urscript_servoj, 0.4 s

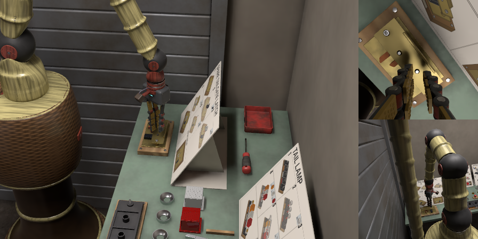R joints 1 14 41 101 1 24 -53, 505 -3 87, 1 0 -100, 78 -62 0, 16. Torso joints 260. Base. Camera 646 -1299 1078, -4 80 -59, 100 5 0
servoj([0.0114, 0.2392, 0.7077, 1.7661, 0.0102, 0.4186, -0.9185])
rq_move(224)
set_torso([0.260])
set_base([0.000, 0.000, 0.0000])

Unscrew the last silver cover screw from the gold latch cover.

servoj([0.0719, 0.2404, 0.7096, 1.7664, 0.0047, 0.4152, -0.3546])
